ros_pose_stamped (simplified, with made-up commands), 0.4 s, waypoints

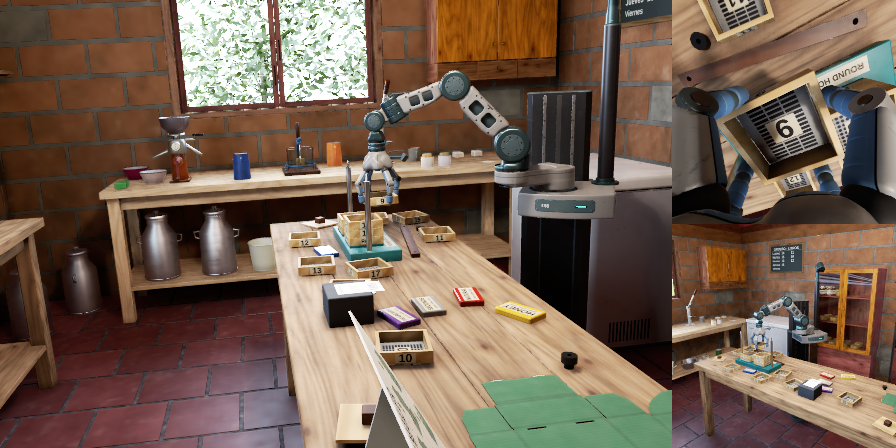R 240 -565 175, 0 1 -100, 77 -64 -1, 115, tips 0 -66 157, 67 0 158, 0 68 158, -67 0 158. Base. Camera 2233 138 567, -89 -39 -22, -39 92 -5
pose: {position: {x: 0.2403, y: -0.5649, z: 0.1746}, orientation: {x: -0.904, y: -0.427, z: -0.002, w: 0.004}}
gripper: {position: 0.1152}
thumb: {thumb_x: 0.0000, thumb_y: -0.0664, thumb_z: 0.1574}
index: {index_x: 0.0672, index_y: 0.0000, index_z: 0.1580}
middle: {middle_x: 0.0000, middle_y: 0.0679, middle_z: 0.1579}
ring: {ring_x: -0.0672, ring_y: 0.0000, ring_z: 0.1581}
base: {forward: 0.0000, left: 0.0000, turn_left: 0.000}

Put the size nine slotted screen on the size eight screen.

pose: {position: {x: 0.2341, y: -0.6521, z: 0.1541}, orientation: {x: -0.906, y: -0.423, z: 0.000, w: -0.002}}
gripper: {position: 0.1003}
thumb: {thumb_x: 0.0000, thumb_y: -0.0521, thumb_z: 0.1568}
index: {index_x: 0.0447, index_y: 0.0000, index_z: 0.1571}
middle: {middle_x: 0.0000, middle_y: 0.0442, middle_z: 0.1570}
ring: {ring_x: -0.0446, ring_y: 0.0000, ring_z: 0.1572}
